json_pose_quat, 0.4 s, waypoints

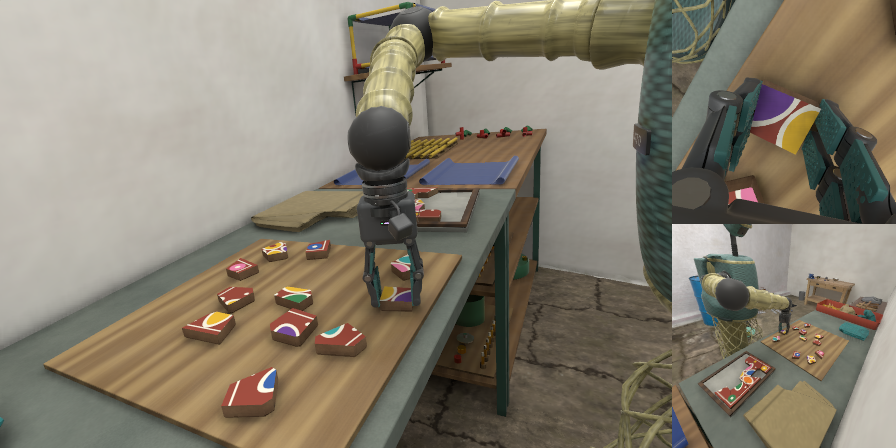R 504 27 38, 0 0 -100, 97 23 0, 47. Base. Camera 328 579 344, 41 -86 -31, -91 -38 -13
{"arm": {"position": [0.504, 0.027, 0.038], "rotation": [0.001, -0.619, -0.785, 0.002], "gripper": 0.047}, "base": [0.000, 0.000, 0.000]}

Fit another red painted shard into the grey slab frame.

{"arm": {"position": [0.505, 0.026, 0.049], "rotation": [0.001, -0.619, -0.785, 0.001], "gripper": 0.036}}
